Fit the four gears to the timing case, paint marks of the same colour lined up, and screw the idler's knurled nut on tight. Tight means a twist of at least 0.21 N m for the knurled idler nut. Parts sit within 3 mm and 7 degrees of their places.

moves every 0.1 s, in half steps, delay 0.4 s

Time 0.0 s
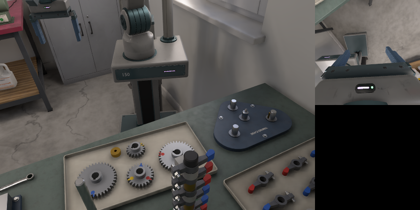C538 R416577440500600501400500495110e466490508

hold
R507504490500498500500
R518510476500496500500
R535520451500492500500
R554532425500488500500
R567540407500484500500
R571542398500482500460
R572542397498480499460
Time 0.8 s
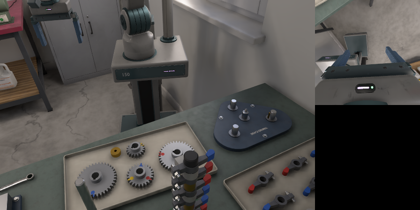C538 R419578437500600501400500493110e467490505

R572544397497480500460
R575544396497480500483
R575542396498480499500
R573542395498480499500e540548418
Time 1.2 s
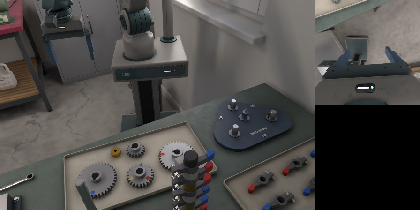C538 R433586418500600502402500481090e476493487

R572544397498480499500
R576544397499480502500
R574542398497480500500
R573544395498480499500
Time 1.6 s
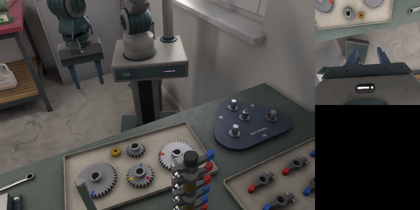C538 R448596396500600501406500467058e484500469

R572544397498482499500
R570548400497486500500e523578430
R567550407497492500500e521584434
R550548427498496499500e511574447
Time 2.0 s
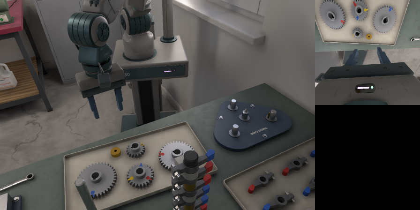C538 R464605374500600500411500454058e491512453

R529542452
R514524478
hold
R501500498
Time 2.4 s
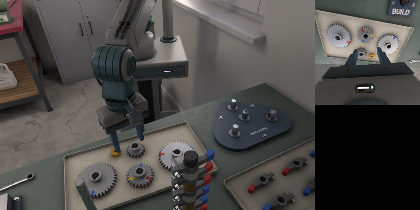C538 R478616354500600501416500446058e496529438

hold
hold
hold
hold
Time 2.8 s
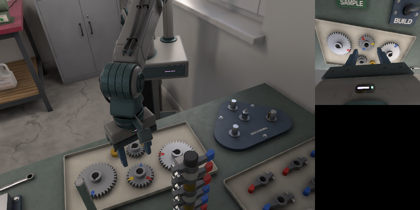C538 R481621350501600500416501446058e496536433

hold
R500544507500500503500
R499584514
R501586513
R500554507
R499534504
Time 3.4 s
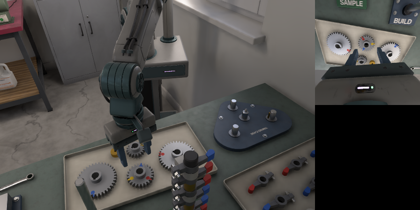C538 R481621350501600500416500446058e496536433

R499528502
R498520499
R500510500500500500484
R501504498
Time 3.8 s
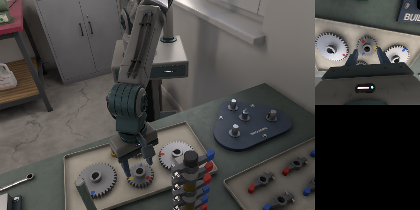C538 R481636352499600500416500446058e498540431

R501502498
R500502500
R499500502500500500460
R499500502500500500460
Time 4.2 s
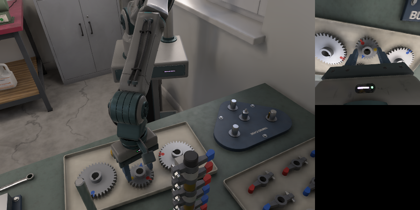C538 R481640352499600500416500446050e498542430

R500500500500500500490
R500500500500500500490
R500496500500500500490
R500480500
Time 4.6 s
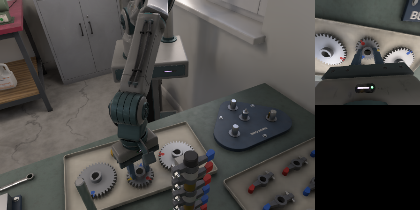C538 R481641352499600500416500446033e498543430

R502458501
R513430509500510500500e514466522
R530416519500524500500e527456534
R564432538500546500500e549454548
R591458555500564500500e568460556
R610482567501574498500e579470562
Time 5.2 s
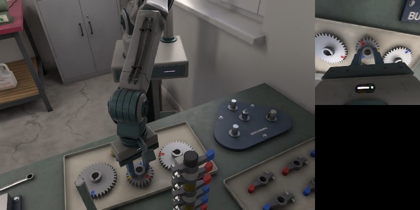C538 R481637352499600500416500446034e497541431

R615492570501576498500e579478564
R613498569501578498500e578486566
R614498567500578500500
R615498570501580498500
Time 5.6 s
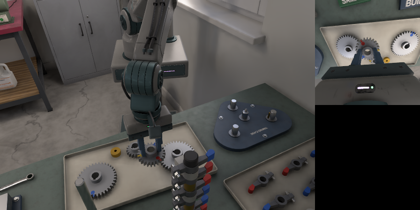C538 R493624360499600500403499474034e507532440

R615498570501580498500
R613498569501578498500
R615498570500574500500e565512574
R615498570500562500500e561516573
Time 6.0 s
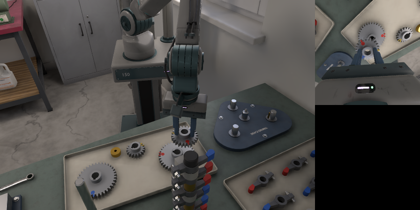C538 R517623374499600501404499529034e524528454

R613498569501544498500e550514568
R608498566501524498500
R599500561500510500500
R573506545
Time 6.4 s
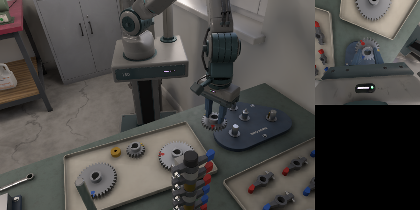C538 R541623389500600501435499576034e537529469

R545512527
R517510510
R505502504
hold
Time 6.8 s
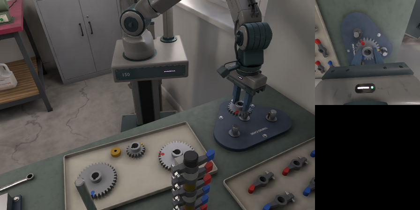C538 R564624402500600501453499588034e546532482

hold
hold
hold
hold
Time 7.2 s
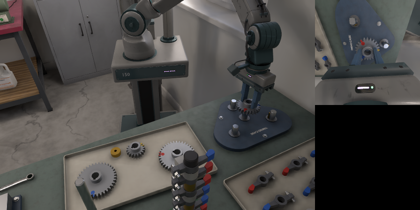C538 R570626406500600501453499588034e548533484

R497496500
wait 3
R496500502
R495504504
R495508504
R498514503
R499522502
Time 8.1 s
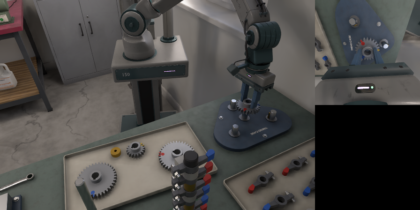C538 R570626406500600501453499588034e548533484

R500528500499500502500
R498532499
R500532500e511520495
R500526500e511518495
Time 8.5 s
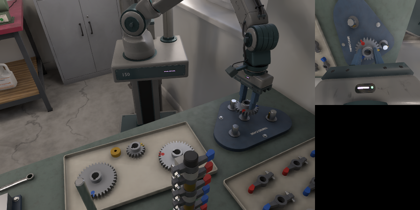C538 R569628407500600501453499588034e548533484

R499516502e508514496
R497508500
hold
hold
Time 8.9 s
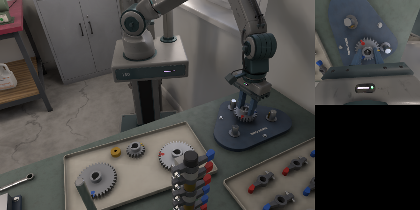C538 R569635407499600500453500588034e550537483

R497502500500500500524
hold
hold
hold
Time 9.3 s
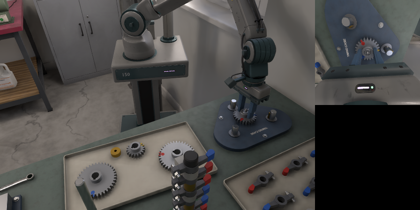C538 R569637407499600500453500588034e551538483

R500490500
R500474500
R487458493
R463452483
R432462468500498500500
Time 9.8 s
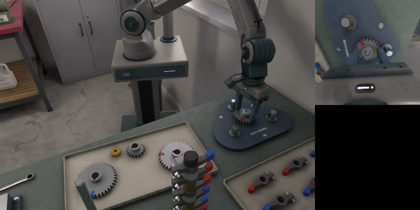C538 R569638407499600500453500588058e551539483

R404480455500494500500
R388492447500480500500e463482449
R382498445500462500500e456482441
R380500444500440500500e447480437
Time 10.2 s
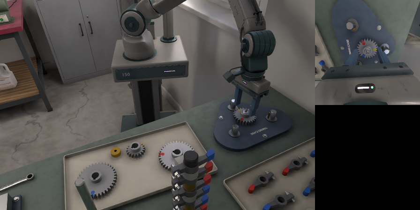C538 R566630405499600500453500588058e549534483

R382500445500420503500
R382500445500408503500
R382498445500404500500
R380498444500404500500
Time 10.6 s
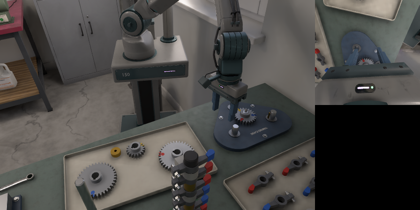C538 R544628395500600500440500580058e540529473

R382498445499404502500e423494439
R384500446499404502500e423502442
R384500446499404502500e418506443
R382500445500404500500e414510445
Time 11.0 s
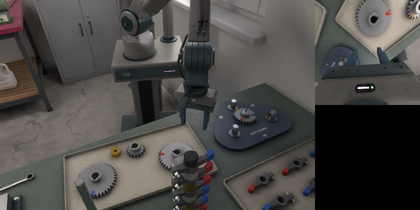C538 R519628383499600501405499530058e525525459

R382500445500404500500
R382500445499404502500
R382498445499406502500
R385500447499416502500
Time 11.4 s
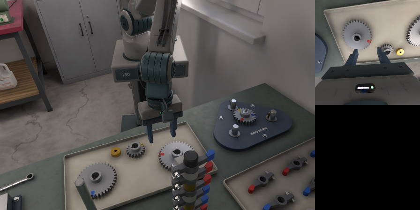C538 R495628372499600500407500462058e508525447

R391504449499434502500
R412508459499458502500
R441514472500478500500
R471514486
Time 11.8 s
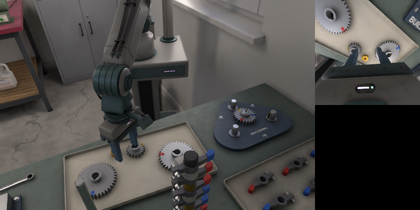C538 R470627360500600500453500412058e489529436

R489508495
hold
hold
hold
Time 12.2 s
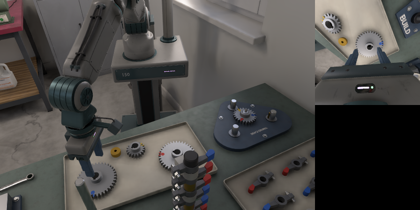C538 R451629351500600500486500401058e474536429

hold
hold
hold
hold
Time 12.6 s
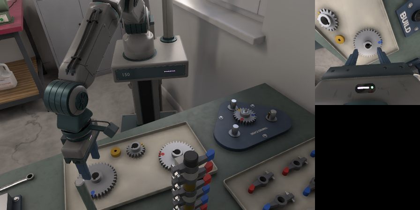C538 R450630351500600500486500401058e473538429

R502500501e508502499
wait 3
R500520497
R504540495
R504548495
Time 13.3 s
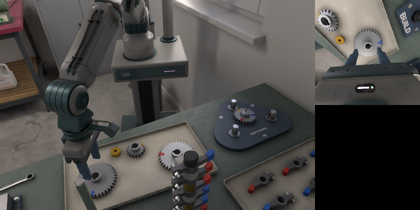C538 R450630351500600500486500401058e475538429

R501538498
R500526500
R500516500500500500484
R500508500
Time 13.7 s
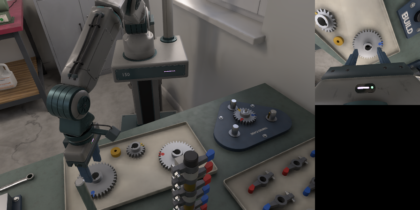C538 R450634350500600500486500401058e474540427

hold
hold
R500500500500500500460
R500500500500500500460
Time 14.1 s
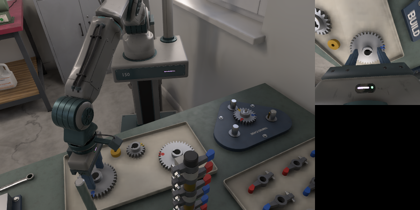C538 R451641350500600500486500401056e474543426

R500500500500500500490
R500500500500500500490
R500498500500500500490
R500482500
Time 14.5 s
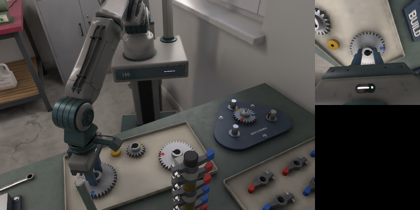C538 R451641350500600500486500401033e474543426

R502460501
R514428505497502500500
R531408512497506500500
R565422527500514500500
R596452537501526498500e568450539
R618478545501538498500
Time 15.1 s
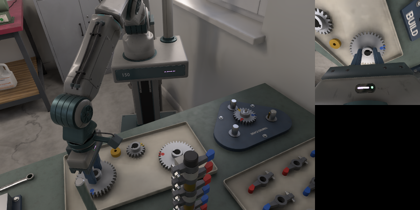C538 R451637350500600501486501401034e474542426

R624488547500548500500
R623494549500554500500
R623496549501556498500
R623494549501556498500
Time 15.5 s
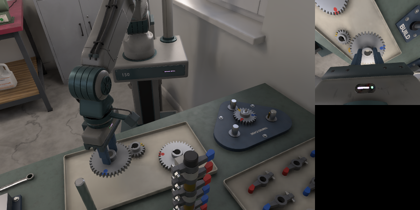C538 R466624356500600500472500404034e482531434

R621494548500556500500e578490546
R623494549500556500500e579496547
R623496549501554498500e574500548
R623494549501554498500
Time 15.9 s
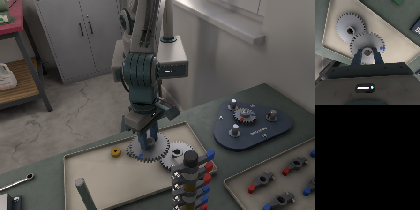C538 R492624366500600500437500422034e499524443

R621494548498556499500
R623494549500556500500
R623494549501556498500
R621494548501554498500e563520546
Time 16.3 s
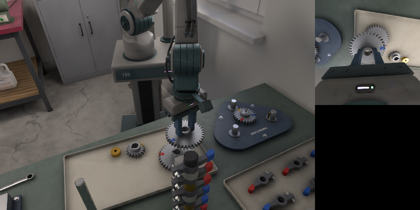C538 R518624376500600500412500453034e515523452

R621496548500552500500
R623496549500542500500
R623494549500530497500
R621492548500518497500
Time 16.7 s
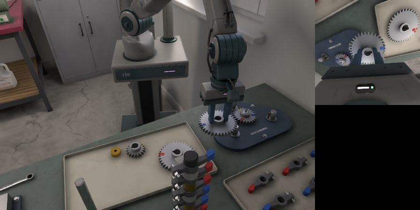C538 R544624386500600500400500492034e528525462

R619494546e542534530
R606498542500502500500
R586502535
R549506521
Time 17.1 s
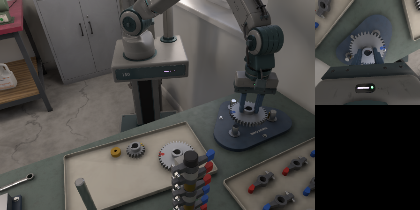C538 R569624396500600500402500520034e540530472

R520512510
R503508500
hold
hold
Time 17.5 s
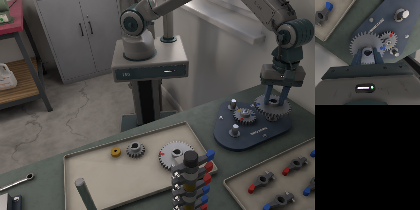C538 R590625404499600500402499522034e548538477

hold
hold
hold
hold
R497492500
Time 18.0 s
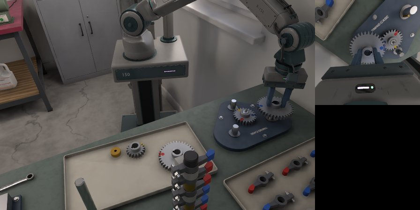C538 R592627404500600500402500522034e549540476

R496492502
hold
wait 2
R498502499
R498510499
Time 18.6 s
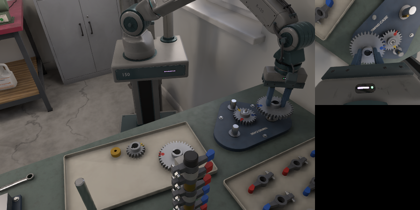C538 R591627404500600500402500522034e549539477

R500520500
R500522500
R500526500
R496528502
R496524502
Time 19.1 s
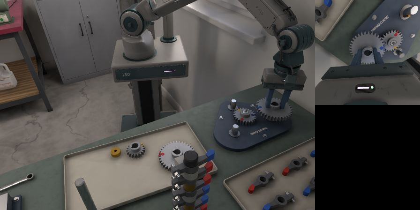C538 R591629404500600500402500522034e549540476

R496514502
R496506502
hold
hold
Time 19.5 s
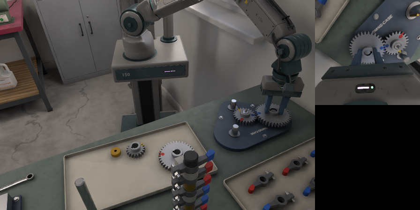C538 R591636404500600500402500521034e551543475

R498502503502500501524
hold
hold
R499500502500500500500
R499498502
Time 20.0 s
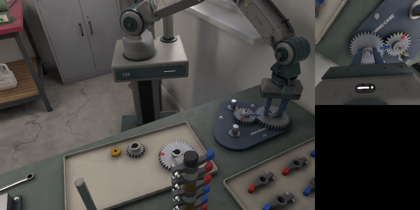C538 R591638404500600500402500521034e551544475

R497482500
R494464498
R475452490e488474506
R449452478500498500500
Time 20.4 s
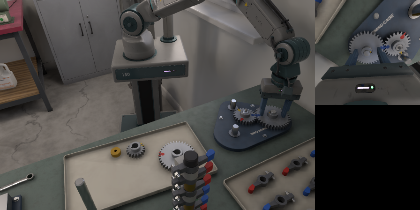C538 R591638404500600500402500521058e551544475

R418468463500488500500
R393486453500474500500
R380498448499460502500
R380498448499448502500
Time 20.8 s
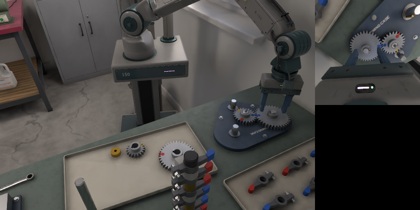C538 R589632404500600500402500521058e549541475

R381498449499442502500e448474455
R380500448499442502500e447480454
R381502449500442503500e443482452
R380498448500442503500e437484450
